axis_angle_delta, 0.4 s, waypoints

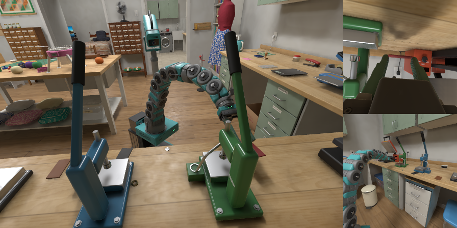R 796 -233 875, 75 -51 -43, 56 83 0, 44. Camera 908 -711 1237, -59 63 -50, 75 66 -5

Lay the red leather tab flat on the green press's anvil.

position: -9.7 -2.5 0.4; rotation: 0.02 0.04 -1.00 9.6; gripper: 3.4
